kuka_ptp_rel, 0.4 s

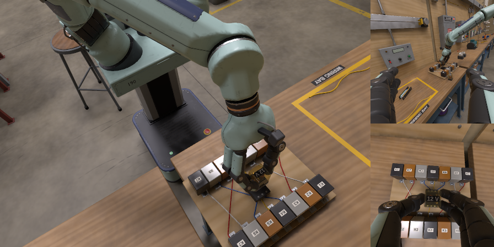R joints -11 46 13 84 140 -53 -24, 752 -66 1002, 41 -2 -91, -1 -100 2, 28, tips 0 -25 176, 15 26 178, -15 25 178. L joints 53 -3 -5 129 38 99 -87, 436 377 1204, 72 -67 -15, -69 -72 -9, 152, tips 0 92 177, 15 -91 178, -15 -91 178. Torso joints 521. Camera 881 -257 1513, -55 20 -81, 51 85 -13

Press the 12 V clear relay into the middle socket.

R: PTP_REL {A1 -0.06, A2 1.37, A3 -1.11, A4 0.96, A5 -2.34, A6 2.48, A7 1.68}
R: GRIP(13.1)
R: SET_thumb({thumb_x 0.0, thumb_y -1.2, thumb_z 1.6})
R: SET_middle({middle_x 0.0, middle_y -1.0, middle_z -1.0})
L: PTP_REL {A1 0.02, A2 -0.03, A3 -0.02, A4 0.03, A5 -0.04, A6 0.05, A7 -0.05}
